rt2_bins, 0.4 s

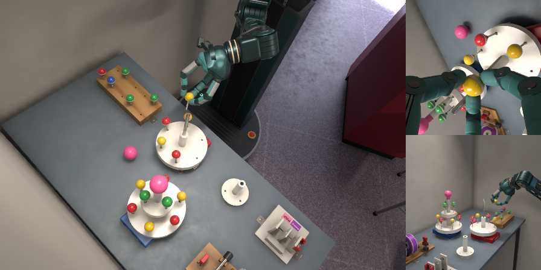R 450 63 226, 61 -12 -79, -41 80 -44, 21, tips 0 -18 152, 16 9 152, -17 10 152. Camera 872 328 913, -45 -20 -87, -64 75 15

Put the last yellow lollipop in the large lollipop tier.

0 143 194 99 129 128 133 244 128 128 128 128 128 128 128 128 128
